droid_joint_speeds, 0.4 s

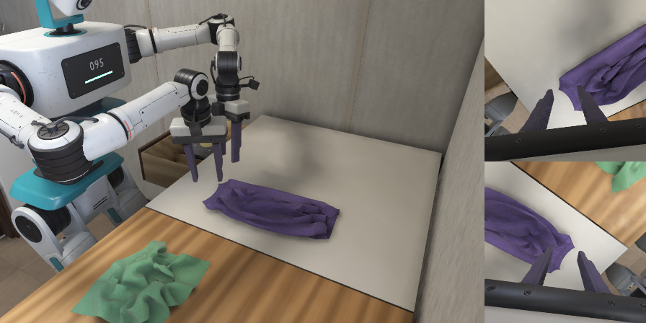R joints 84 19 -80 95 -95 90 146, 451 -4 905, 2 13 -99, -94 -32 -7, 54. L joints 99 38 -99 105 -83 78 130, 452 125 902, 3 -11 -99, 90 -44 7, 51. Torso joints 325. Base. Camera 841 -700 1417, -33 79 -51, 92 38 -1

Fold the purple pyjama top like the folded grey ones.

[-0.22, 0.18, 0.00, 0.22, -0.14, -0.27, 0.39, 0.58, -0.20, 0.11, 0.00, 0.10, -0.06, -0.33, 0.50, 0.58, 0.000, 0.000, 0.000, 0.000]
